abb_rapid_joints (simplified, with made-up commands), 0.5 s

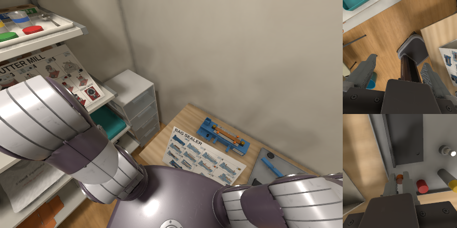R joints 71 18 79 82 -12 -1 -32, 139 -413 59, 0 0 -100, -45 -89 0, 15. L joints 63 -12 19 124 0 48 -35, 171 410 391, 0 1 -100, 48 -88 0, 94. Torso joints 796. Base. Camera 12 16 904, 59 13 -80, 22 -97 0
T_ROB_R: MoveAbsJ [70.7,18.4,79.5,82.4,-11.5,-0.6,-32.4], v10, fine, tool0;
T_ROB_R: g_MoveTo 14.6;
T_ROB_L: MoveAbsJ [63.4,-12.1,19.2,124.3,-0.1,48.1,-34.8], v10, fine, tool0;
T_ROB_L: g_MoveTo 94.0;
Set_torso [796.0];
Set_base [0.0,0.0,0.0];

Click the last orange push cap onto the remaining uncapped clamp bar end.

T_ROB_R: MoveAbsJ [47.7,39.6,36.1,102.6,-3.3,1.4,-27.0], v400, fine, tool0;
T_ROB_R: g_MoveTo 0.0;
T_ROB_L: MoveAbsJ [63.5,-14.2,23.4,122.1,0.0,48.4,-34.9], v40, fine, tool0;
Set_torso [798.3];
Set_base [0.0,0.1,0.0];
